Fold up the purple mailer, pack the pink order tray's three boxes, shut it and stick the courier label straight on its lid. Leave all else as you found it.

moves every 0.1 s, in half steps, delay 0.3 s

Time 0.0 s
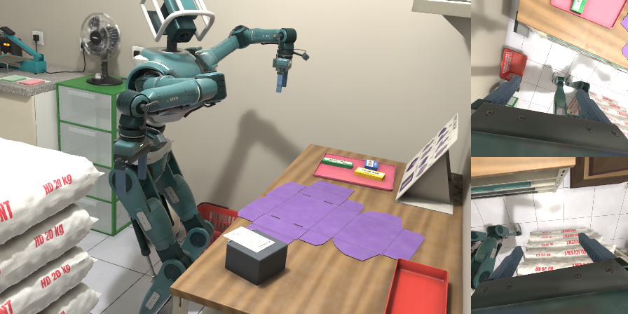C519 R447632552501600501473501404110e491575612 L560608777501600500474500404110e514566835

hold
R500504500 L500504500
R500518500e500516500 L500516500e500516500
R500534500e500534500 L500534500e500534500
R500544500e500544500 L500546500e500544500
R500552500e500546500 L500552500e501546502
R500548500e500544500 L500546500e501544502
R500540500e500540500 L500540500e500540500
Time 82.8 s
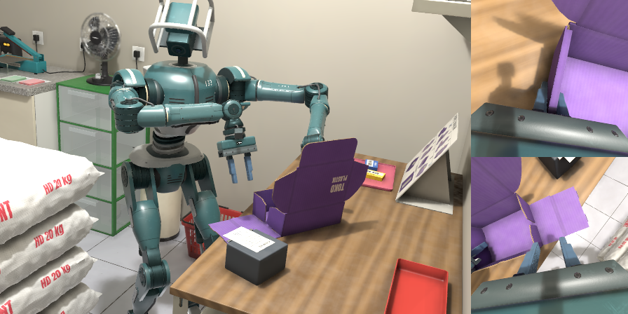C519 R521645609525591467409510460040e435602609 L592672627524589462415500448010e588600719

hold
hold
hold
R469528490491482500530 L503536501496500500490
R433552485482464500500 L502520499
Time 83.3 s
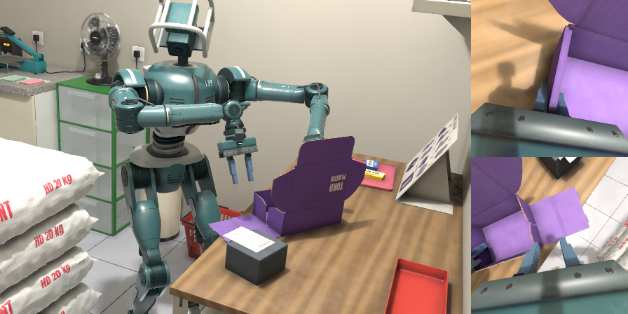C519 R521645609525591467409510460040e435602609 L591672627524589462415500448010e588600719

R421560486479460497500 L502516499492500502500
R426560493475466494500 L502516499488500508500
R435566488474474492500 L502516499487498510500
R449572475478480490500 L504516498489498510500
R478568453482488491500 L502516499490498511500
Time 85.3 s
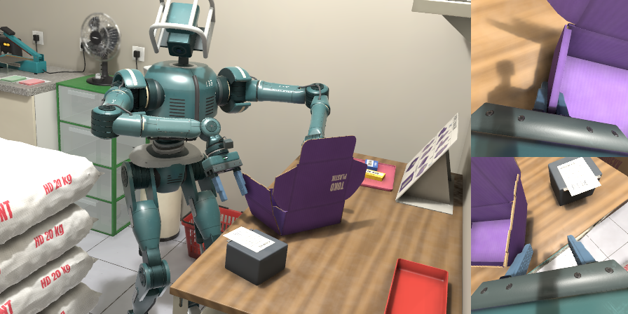C519 R517650595541578454425500434070e420605606 L591672628523590462415499448009e588600719

R552502522512514508500
R550512518511512506500
R549528515511508504500
R543544511508502503500
R535550504505500502500
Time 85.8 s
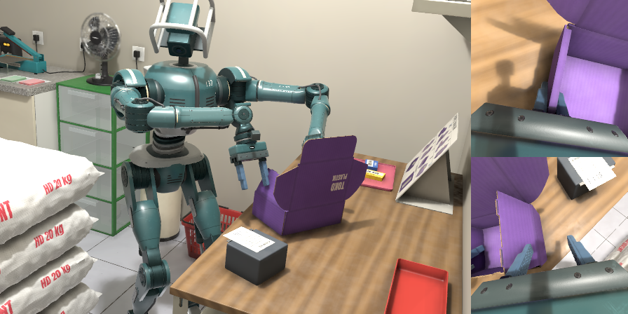C519 R532646602527587458416499446068e443601612 L592672628523590462415499447009e588600720

R527550496
R528546489
R527542483
R519538474497500499500
R508532465495500498500
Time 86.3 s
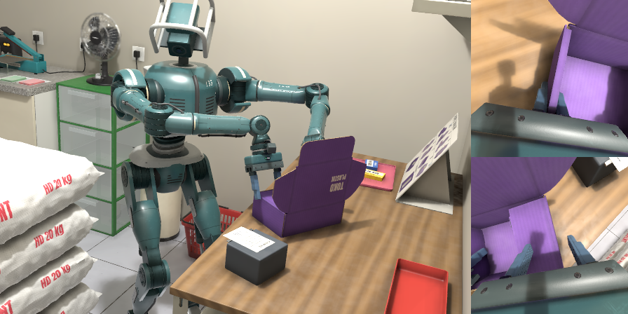C519 R542656605522590463414500449070e455606617 L592672628524590463415500447009e588600719

R499528456495500498500
R493524457495500498500
R494514472
hold
hold
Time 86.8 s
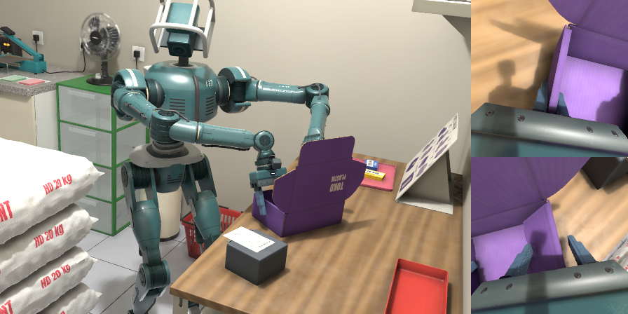C519 R546664599524589461414500448070e458611619 L592672628524590463415500447009e588600719

hold
L502502499500500500500
hold
hold
hold
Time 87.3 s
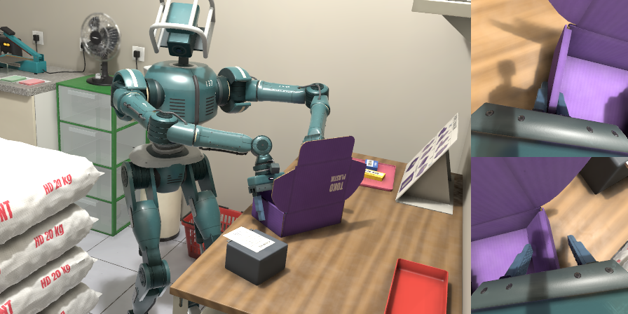C519 R546667595525588460414500448070e457611619 L591672628523590463415500447009e588600719

L500500500500500500500
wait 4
R499502498500500500460 L500500500500500500531
R499502498500500500460
R499500498500500500460
R499500498500500500460
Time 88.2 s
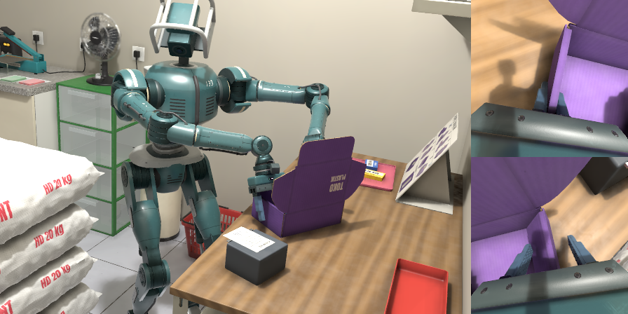C519 R546667594524588460414500448070e457611619 L591672627523590463415500447009e588600719

R499500498498500501460
R500502500499502503461
R502502504
R501502502500500500500 L502504499
hold
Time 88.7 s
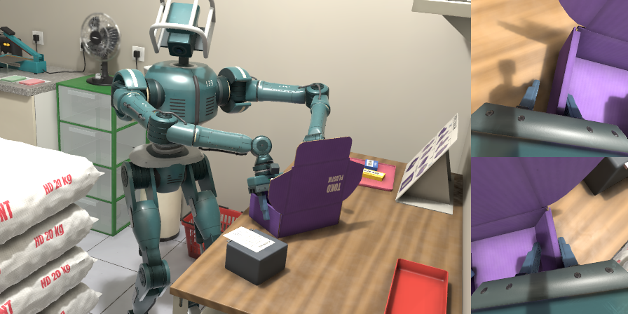C519 R545667594525588460414500448031e457611619 L591672627523590464415501447040e588600719

hold
hold
hold
R501516502499498503510
R501528502
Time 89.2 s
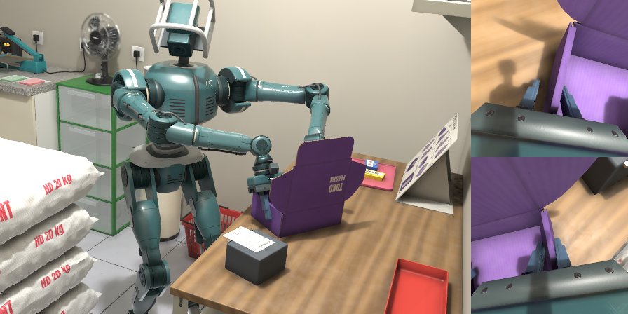C519 R545666594525588460414502449021e457611618 L591672627523590464415501447040e588600718

R502524499
hold
hold
hold
hold
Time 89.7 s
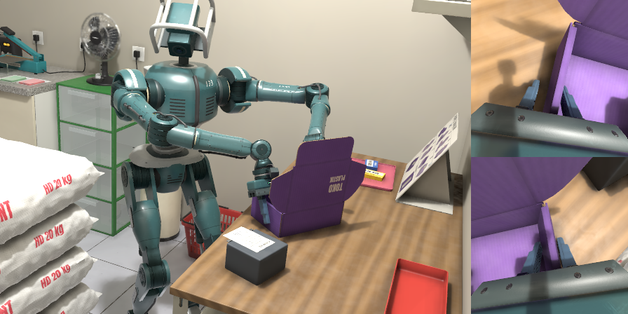C519 R546670595525588460414501448031e457613619 L591672628523590464415500447040e588600719

R499500498
R496498500
R495498503
hold
hold
R499500498500502500469
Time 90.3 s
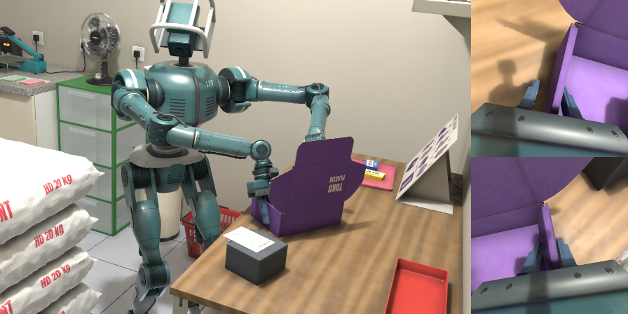C519 R545670595525588460414500448032e457613619 L591672627523590464415500447040e588600719

hold
hold
hold
R500502500499498503500
hold
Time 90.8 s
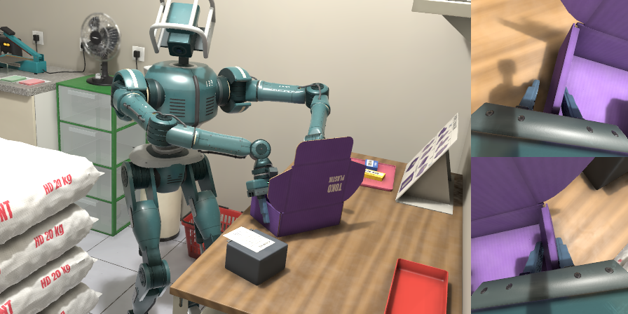C519 R545670595525588460414501449025e457613619 L591672627523590464415501447040e588600718

R501504502
hold
hold
R501502502497500504510
hold
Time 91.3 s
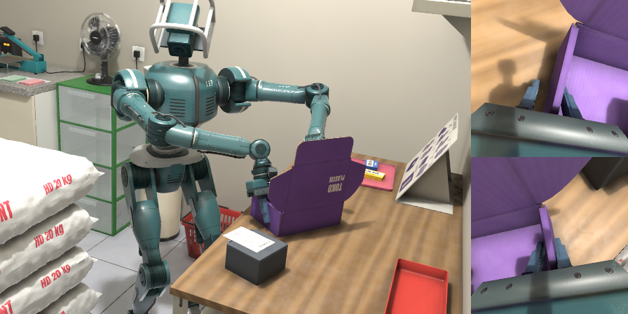C519 R545670594525588461414502449022e456613618 L591672627523590464415500447040e588600718

hold
hold
hold
hold
R501500497500500500468
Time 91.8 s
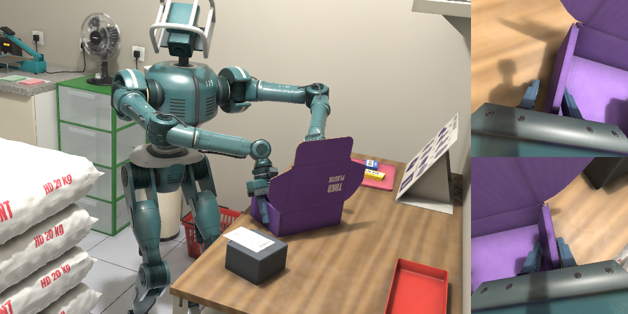C519 R545670595524588460414500449032e457613619 L591672627523590464415500447040e588600718

hold
hold
hold
hold
R501504502
hold
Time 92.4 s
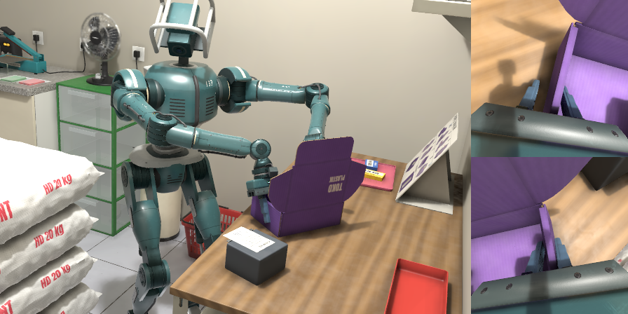C519 R545669594525588460414501449021e457613619 L591672627523590464415500447040e588600718

hold
R501514502499498503506 L493474514492500497500
R501526502 L484446532
R500538500 L480428538
R501548502502500504506 L484424536
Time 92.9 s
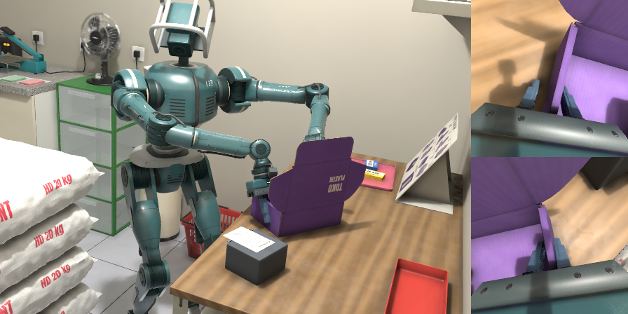C519 R545670595525588460414502449020e456613618 L591671628523590463415501447040e588600718

R498554501 L497428541500498504500
R498556501502498504506 L514436549501494511500
R497556499 L538452553501492517500
R497556499 L550468550502490519500
R497554499499500503500 L536486530502492514500
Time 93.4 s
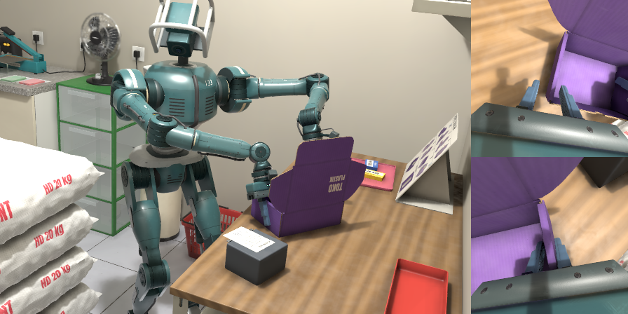C519 R545672595526588460414501449022e457614619 L587651640523589460416498446040e590594732

L514498507
hold
hold
L504504494
hold
